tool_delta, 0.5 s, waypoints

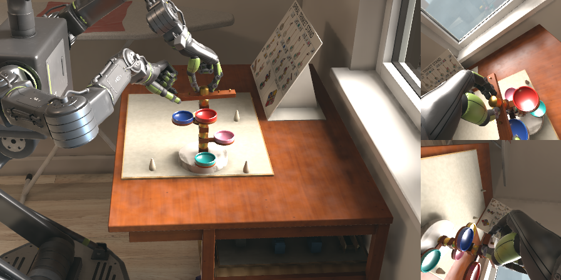R -76 766 1548, 74 67 11, -14 -1 99, 9, tips 17 30 124, 17 63 125, 7 45 62, -11 43 56, -22 42 51. L -3 743 1559, 1 100 0, -96 1 -29, 23, tips 15 -28 124, 24 -65 125, 6 -66 125, -10 -40 66, -22 -39 59. Base. Camera 982, 1 50 86, 100 -2 0

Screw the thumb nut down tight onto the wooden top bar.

R500500500500500500491t503522492i502479492m500500500r500500500l501500500 L501499502499500538483t501492499i500505499m500504500r500500499l500500500 B500500500
